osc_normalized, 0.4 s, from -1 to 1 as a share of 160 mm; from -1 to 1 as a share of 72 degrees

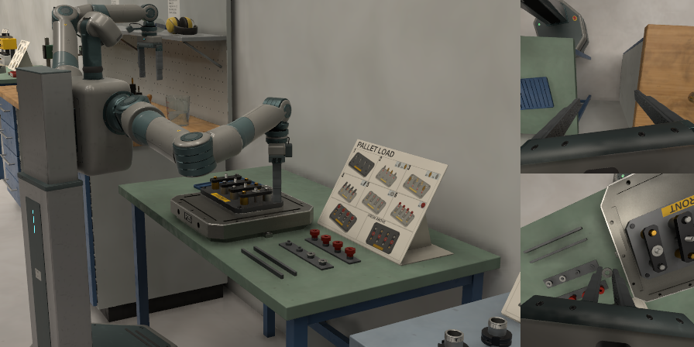R 326 -604 137, 1 -1 -100, 65 76 0, 23. L 540 467 394, 0 0 -100, 0 100 0, 128. Base. Camera -980 -2135 703, 61 75 -24, 78 -63 0

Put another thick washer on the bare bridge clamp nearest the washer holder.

[0.083, 0.544, 0.153, 0.000, 0.000, 0.000, 1.00, 0.000, 0.000, 0.000, 0.000, 0.000, 0.000, -1.00, 0.000, 0.000, 0.000]
